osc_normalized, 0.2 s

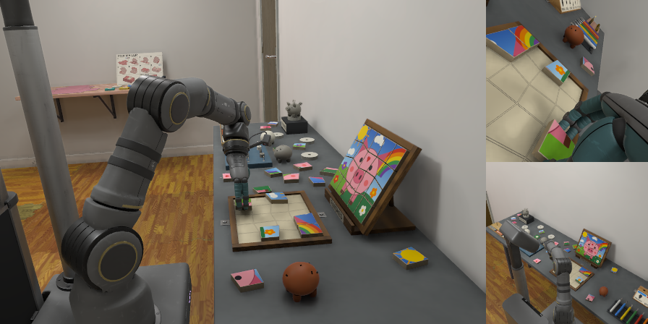R 311 264 31, 1 0 -100, -13 -99 0, 33, tips 14 15 104, 20 62 105, 6 60 105. Base. Camera 262 -549 420, 6 94 -33, 100 -8 -5

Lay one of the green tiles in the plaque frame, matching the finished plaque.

[-0.005, -0.001, -0.040, 0.000, 0.000, 0.000, 0.53, 0.000, 0.000, 0.000, 0.000, 0.000, 0.000, 0.000, 0.000, 0.000, 0.000, 0.000, 0.000]
